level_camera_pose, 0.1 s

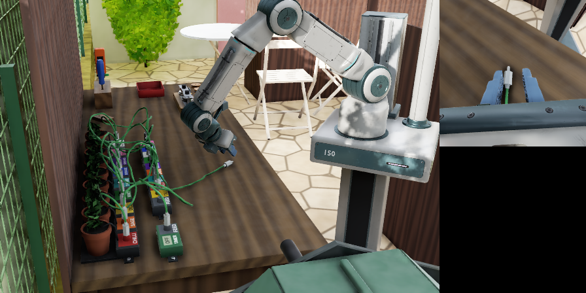R 24 636 1453, 40 71 58, 82 1 -57, 29. Base. Camera 699, 0 39 92, 100 0 0
R506659613540571558582501443029 B500500500

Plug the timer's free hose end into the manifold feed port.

R505665616545571555577501436029
